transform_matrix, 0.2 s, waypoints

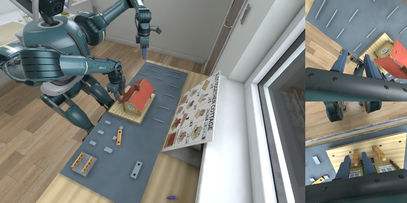R 350 -22 81, -2 0 -100, 0 100 0, 30. L 404 223 231, 2 -1 -100, 47 -88 2, 42. Base. Camera 710 -463 679, -21 62 -76, 93 37 5
right matrix: -1.000 -0.003 -0.019 0.350 -0.003 1.000 0.000 -0.022 0.019 0.000 -1.000 0.081; gripper: 0.030
left matrix: 0.884 0.467 0.015 0.404 0.468 -0.884 -0.010 0.223 0.009 0.016 -1.000 0.231; gripper: 0.042
base: 0.000 0.000 0.000

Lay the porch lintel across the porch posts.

right matrix: -1.000 -0.003 -0.011 0.352 -0.003 1.000 0.010 -0.025 0.011 0.010 -1.000 0.115
left matrix: 0.884 0.468 0.011 0.404 0.468 -0.884 -0.006 0.223 0.007 0.011 -1.000 0.230
